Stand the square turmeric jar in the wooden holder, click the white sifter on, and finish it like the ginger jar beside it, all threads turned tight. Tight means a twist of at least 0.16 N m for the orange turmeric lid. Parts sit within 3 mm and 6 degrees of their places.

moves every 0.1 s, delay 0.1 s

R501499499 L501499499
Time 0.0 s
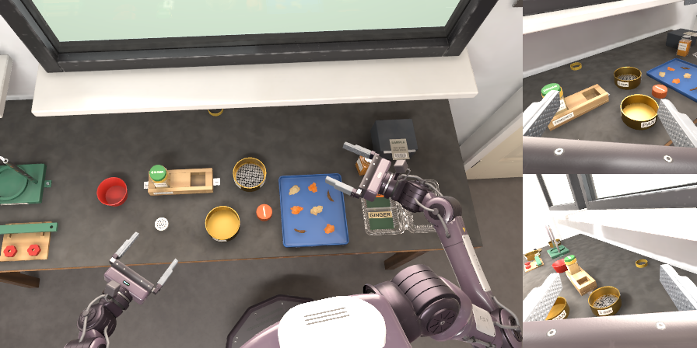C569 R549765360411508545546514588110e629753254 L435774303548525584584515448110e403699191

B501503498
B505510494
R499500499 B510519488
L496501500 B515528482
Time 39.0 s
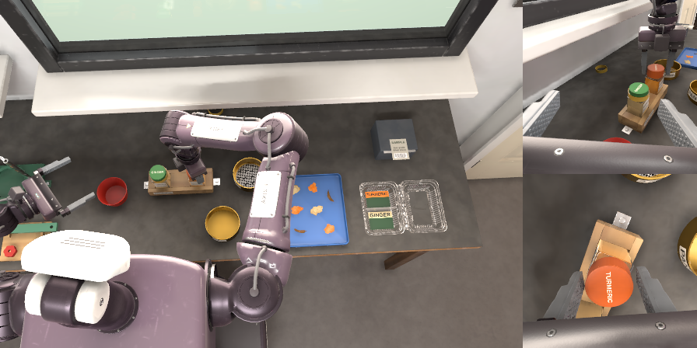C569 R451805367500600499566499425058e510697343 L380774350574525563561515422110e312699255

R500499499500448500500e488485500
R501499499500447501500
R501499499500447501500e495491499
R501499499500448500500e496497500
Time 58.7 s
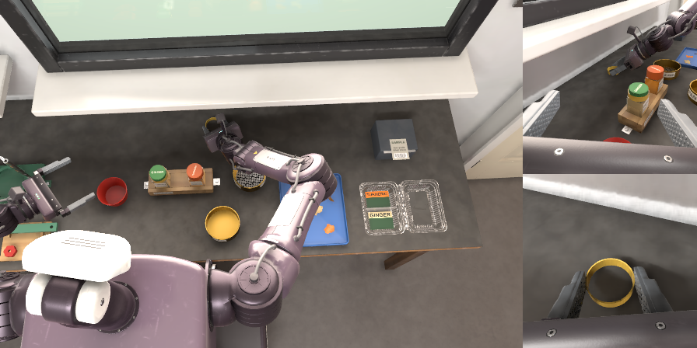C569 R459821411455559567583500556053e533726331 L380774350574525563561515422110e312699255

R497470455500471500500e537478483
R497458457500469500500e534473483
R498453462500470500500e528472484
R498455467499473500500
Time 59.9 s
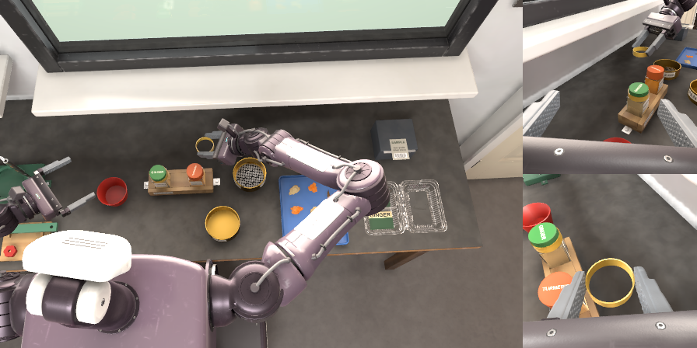C569 R456794382423559524529499596053e553707321 L380774350574525563561515422110e312699255

R490500474503500500500e507505492
R489500471503500500500e507509491
R489502472503500499500
R490504475503500499500
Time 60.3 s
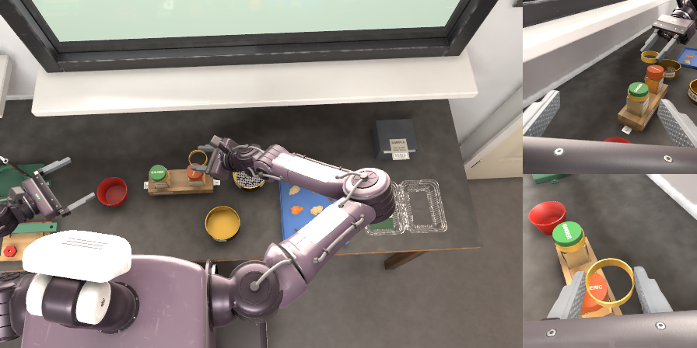C569 R452794372423559526529495596053e556709317 L380774350574525563561515422110e312699255

R493508483
R497510492
R500507497
R501505499
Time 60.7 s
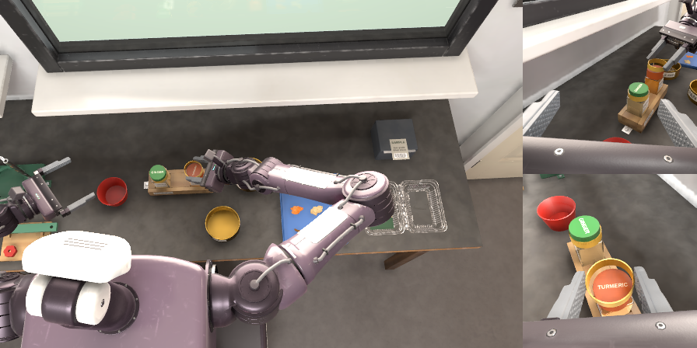C569 R449798366424559527529493595053e556712317 L380774350574525563561515422110e312699255

R501502501
R501501502
R501501502
R502501502499500501500
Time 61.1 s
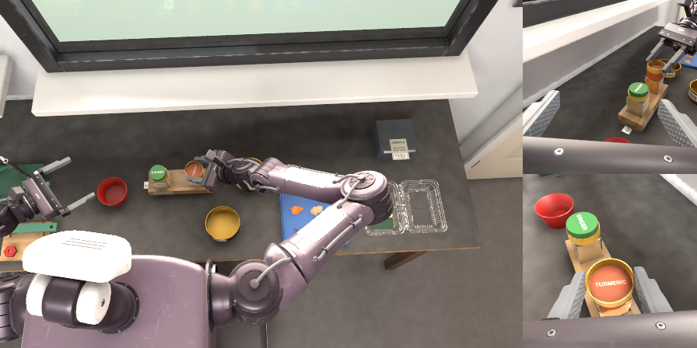C569 R449799367424559527529493596053e555713317 L380774350574525563561515422110e312699255

R502502501497500501500
R501504500496500501500
R501506499497500500500
R501507499498500500500
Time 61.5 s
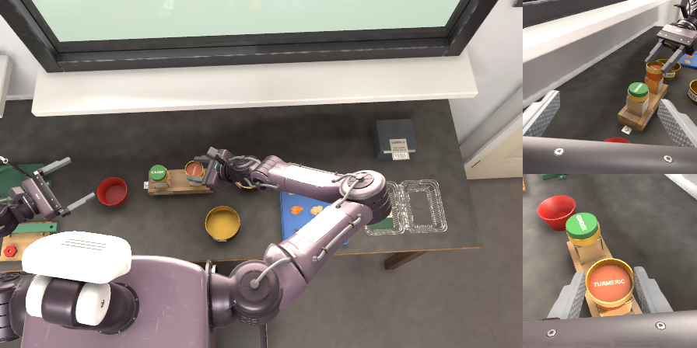C569 R449801367422558524528498596053e554713318 L380774350574525563561515422110e312699255

R500507498
R501507498
R501507499
R501506499
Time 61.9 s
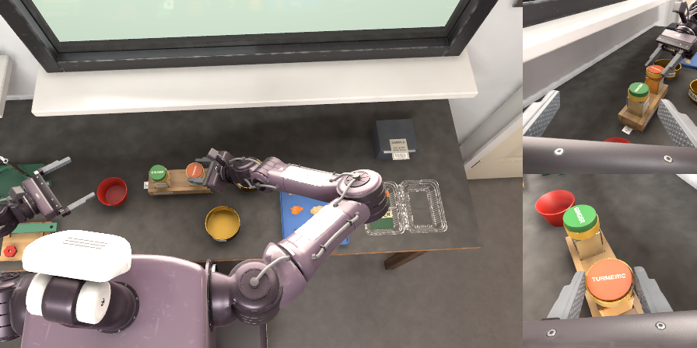C569 R449804367422558523528500596053e553715319 L380774350574525563561515422110e312699255

R501504499
hold
hold
R501499499
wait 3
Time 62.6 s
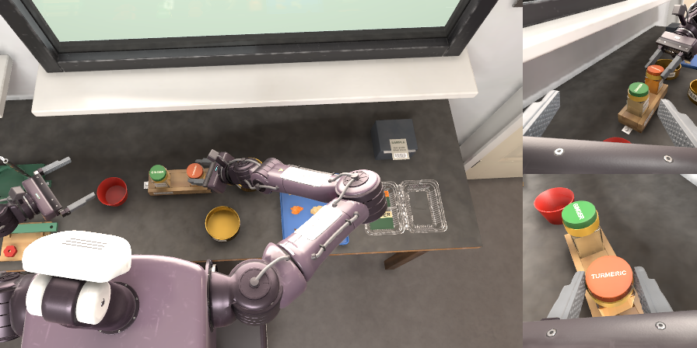C569 R449805367422558523528500596053e553715319 L380774350574525563561515422110e312699255

R500499499500500500527
hold
hold
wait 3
R501500499
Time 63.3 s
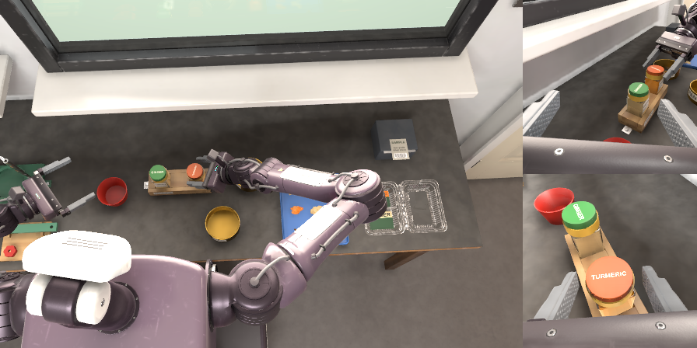C569 R449805367422558523528500596080e553715319 L380774350574525563561515422110e312699255

hold
hold
hold
R507491498
R514483496
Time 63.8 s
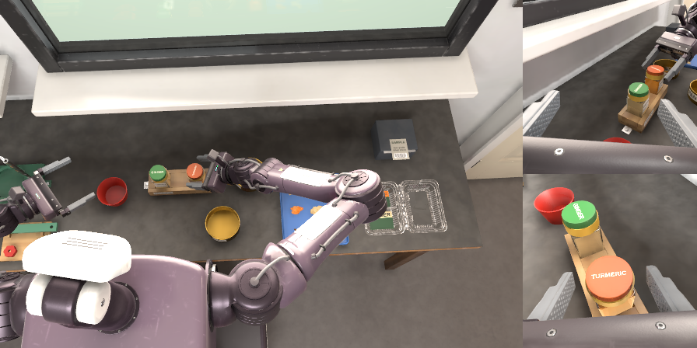C569 R450803367422558523528500596080e554714318 L380774350574525563561515422110e312699255

R522478493499500498500
R530475491498500495500
R539473490497500490500
R544474489495500486500
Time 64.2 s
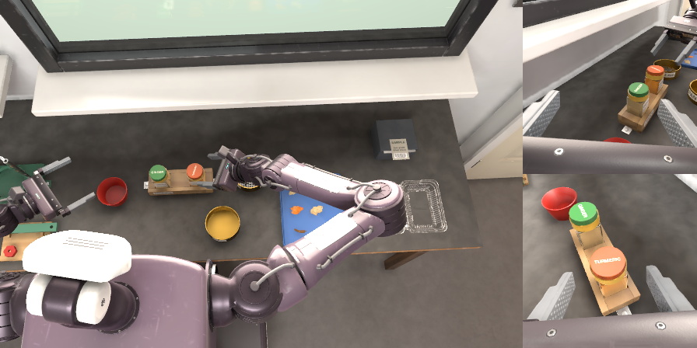C569 R463793364428565522529500596080e563706307 L380774350574525563561515422110e312699255

R538479490495500487500
R528486492497500490500
R515493496498500495500
hold
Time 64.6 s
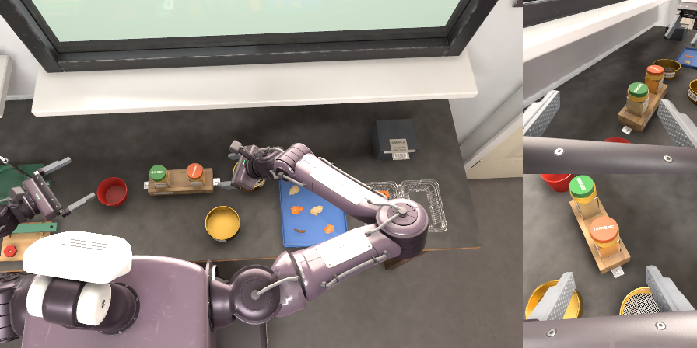C569 R476786361438576519529500596080e568702298 L380774350574525563561515422110e312699255

R501500499
hold
hold
hold
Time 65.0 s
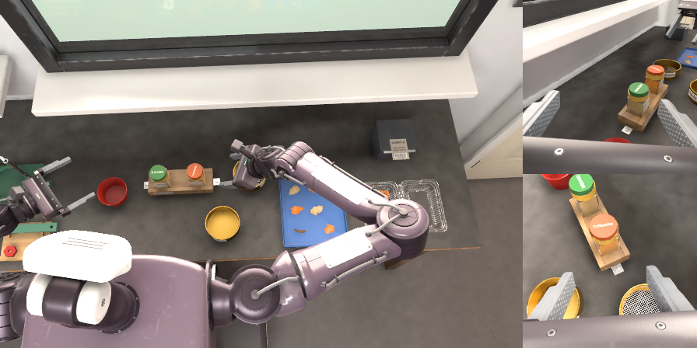C569 R476786361438576519529500596080e568702298 L380774350574525563561515422110e312699255

R500499499
hold
hold
hold
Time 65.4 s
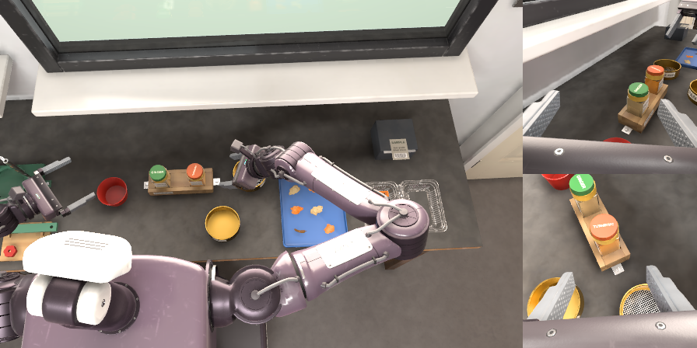C569 R476786361438576519529500596080e568702299 L380774350574525563561515422110e312699255

hold
hold
hold
hold
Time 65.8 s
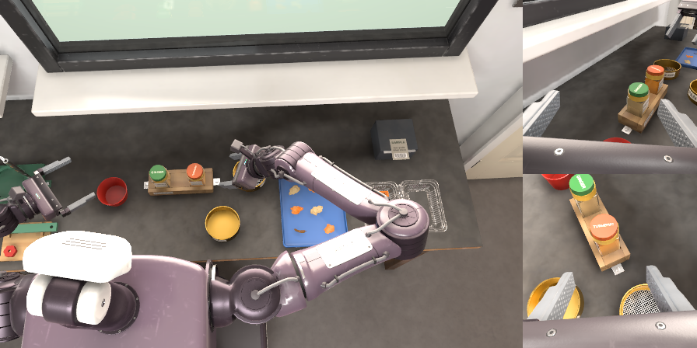C569 R476786361438576519529500596080e568702299 L380774350574525563561515422110e312699255

done
